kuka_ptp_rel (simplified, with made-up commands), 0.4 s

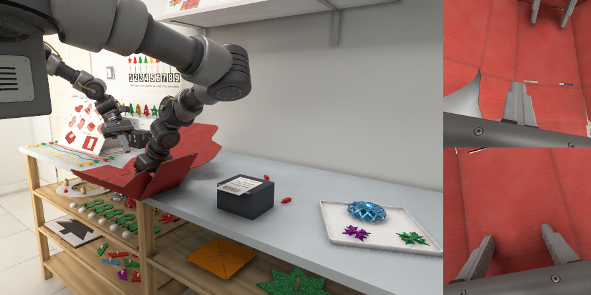R joints 75 21 -110 95 -35 -8 -108, 484 -19 818, 5 51 -86, 100 -9 0, 69. L joints 88 30 -124 71 -29 40 -137, 586 179 886, -13 -63 -77, -98 22 -2, 0. Torso joints 784. Base. Camera -158 -708 1149, 83 51 -22, 53 -85 1

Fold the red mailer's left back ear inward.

R: PTP_REL {A1 -0.03, A2 0.08, A3 0.00, A4 -0.07, A5 0.07, A6 0.12, A7 -0.11}
R: GRIP(69.1)
L: PTP_REL {A1 -7.12, A2 -1.15, A3 2.14, A4 -21.07, A5 4.54, A6 13.71, A7 1.51}
L: GRIP(0.3)
